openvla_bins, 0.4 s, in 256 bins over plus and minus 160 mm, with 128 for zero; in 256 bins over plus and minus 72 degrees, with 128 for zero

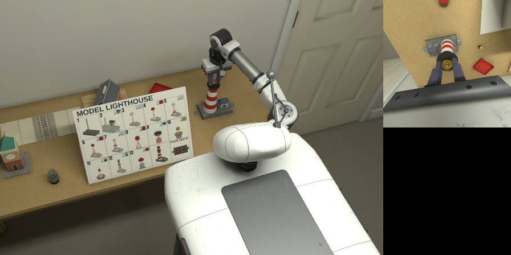R 90 -186 1866, -7 60 79, -93 26 -28, 24. Base. Camera 1548, 7 -60 -79

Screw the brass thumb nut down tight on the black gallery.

128 128 128 124 159 169 33 128 128 128
